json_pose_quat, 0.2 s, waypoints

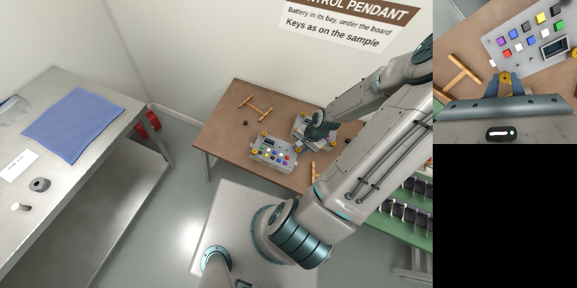R 434 -57 91, 1 0 -100, 50 87 0, 25. Base. Camera -16 172 785, 45 16 -88, 33 -94 0
{"arm": {"position": [0.434, -0.057, 0.091], "rotation": [0.004, 0.258, 0.966, 0.001], "gripper": 0.025}, "base": [0.000, 0.000, 0.000]}

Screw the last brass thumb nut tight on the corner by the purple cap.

{"arm": {"position": [0.390, -0.053, 0.091], "rotation": [0.000, 0.130, 0.992, -0.001], "gripper": 0.019}}
